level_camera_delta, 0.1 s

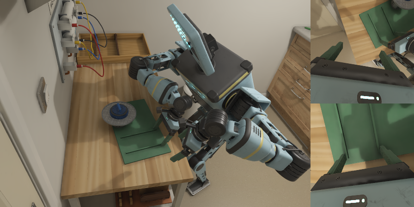R 97 876 758, -43 89 -16, -36 0 93, 101. L 151 719 565, -47 87 16, 32 0 95, 110. Base. Camera 1701, 6 66 75, 100 -9 0

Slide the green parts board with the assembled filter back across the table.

R469500500500503500488 L500500500 B500500500
